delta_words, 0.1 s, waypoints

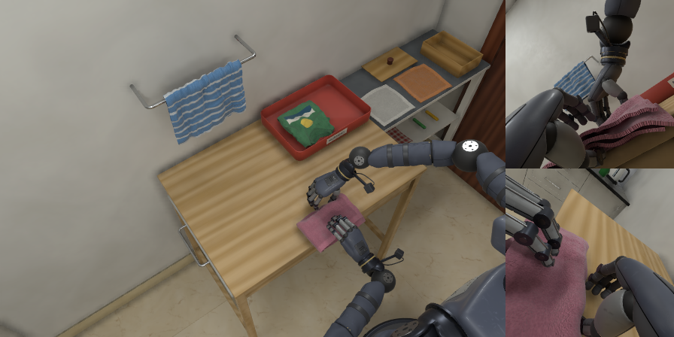R 146 1258 734, -12 99 -4, -93 -12 -35, 39, tips 15 19 124, 21 74 125, 4 74 125, -13 75 122, -28 77 110. L 186 1246 642, -53 42 74, 24 91 -34, 42, tips 15 -19 124, 21 -74 125, 4 -77 125, -13 -75 122, -28 -78 109. Base. Camera 2099, -7 81 58, 100 8 0

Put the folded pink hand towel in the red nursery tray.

R right 0 open 1t501500500i500499500m500500500r500500500l500499500 L up 3 away 1 close 7t500497500i500505500m500503500r500505500l500503500 B500500500
